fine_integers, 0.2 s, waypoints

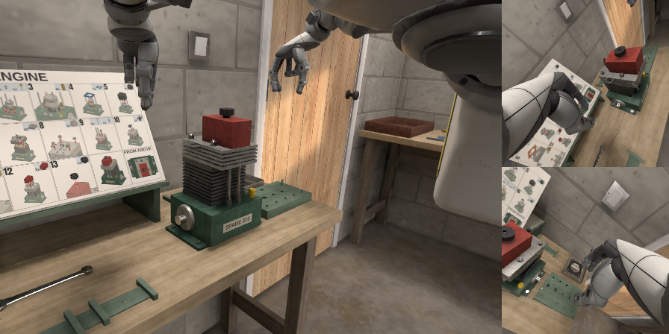R 592 -227 373, 0 0 -100, 100 -1 0, 56, tips 13 15 134, 26 87 136, 7 87 135, -11 43 71. L 595 194 351, 0 -1 -100, -82 58 0, 11, tips 15 -31 134, 17 -70 136, 7 -47 80, -11 -44 71. Base. Camera 42 512 422, 64 -71 -29, -73 -68 6
59196,-22670,37271,-22282,-22144,20,5605,1271,1475,13388,2608,8708,13564,659,8692,13487,-1070,4349,7093,59460,19363,35133,14424,-27872,72,1149,1533,-3089,13410,1675,-7042,13597,695,-4673,8030,-1058,-4357,7107,0,0,0

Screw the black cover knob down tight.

done
